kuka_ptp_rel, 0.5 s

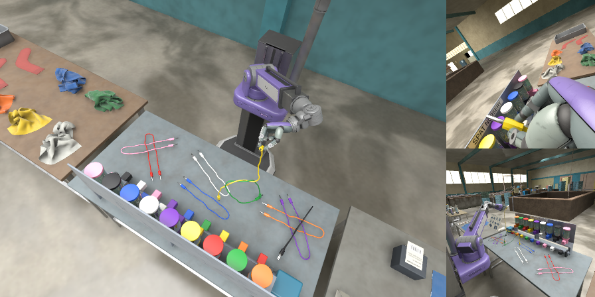R joints -45 113 67 -70 -91 141, 597 255 552, 92 3 -40, 3 -100 1, 0, tips 16 38 121, 16 61 122, 7 33 70, -7 29 63, -17 31 56. Torso joints 704. Base. Camera 1152 363 1309, -50 -25 -83, -52 85 6

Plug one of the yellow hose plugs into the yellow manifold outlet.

PTP_REL {A1 0.98, A2 -7.91, A3 -11.5, A4 7.00, A5 -1.09, A6 0.78}
